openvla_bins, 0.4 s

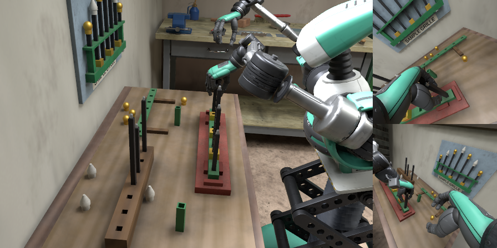R 158 -333 1323, -9 99 7, -86 -5 -51, 43, tips 15 18 124, 24 75 126, 6 76 125, -10 41 66, -21 39 60. L 108 -116 1210, -6 84 53, 100 7 0, 13, tips 15 -27 124, 15 -65 126, 7 -45 64, -10 -41 58, -22 -41 52. Base. Camera 615, 5 -88 -48

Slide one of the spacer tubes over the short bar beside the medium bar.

128 128 128 128 128 128 114 128 128 128 128 128 128 128 128 128 128 128 128 128 128 128 130 88 105 128 128 128 34 128 127 128 128 128 128 127 129 132 128 128 130 128 128 130 128 128 128
